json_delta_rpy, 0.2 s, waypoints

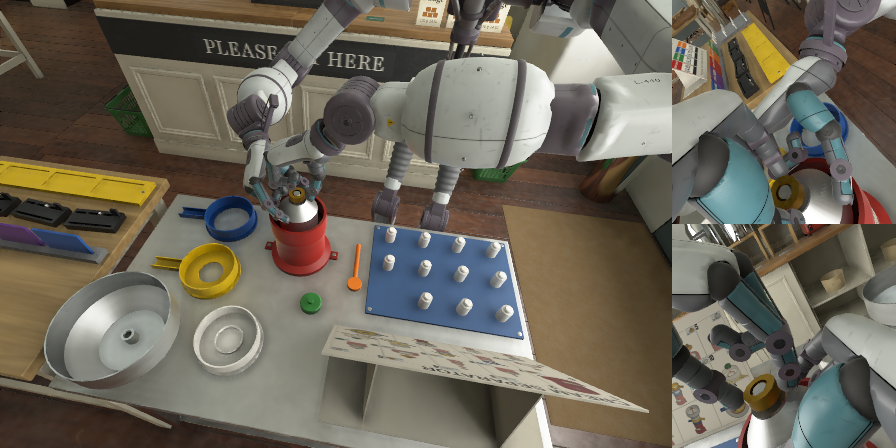R 574 -236 171, 12 86 -50, 99 -13 1, 49, tips 25 11 153, 24 106 155, 9 56 79. L 576 -226 216, 0 0 -100, -16 99 0, 21, tips 21 -29 153, 23 -87 155, 9 -55 92. Camera 1017 26 712, -60 -22 -77, -37 93 3

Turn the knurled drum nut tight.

{"right": {"position": {"x": -0.4, "y": 0.9, "z": -6.1}, "rotation": {"roll": -0.2, "pitch": 0.5, "yaw": 0.1}, "grip": 0.29, "thumb": {"thumb_x": -5.0, "thumb_y": 6.9, "thumb_z": -0.2}, "index": {"index_x": -1.0, "index_y": -9.0, "index_z": 0.0}, "middle": {"middle_x": 0.0, "middle_y": -0.3, "middle_z": 0.3}}, "left": {"position": {"x": 0.7, "y": -0.6, "z": -1.1}, "rotation": {"roll": 0.0, "pitch": -0.1, "yaw": -0.2}, "thumb": {"thumb_x": -0.2, "thumb_y": -0.1, "thumb_z": 0.0}, "index": {"index_x": -0.1, "index_y": 0.5, "index_z": -0.1}, "middle": {"middle_x": -0.3, "middle_y": 0.7, "middle_z": -0.2}}}
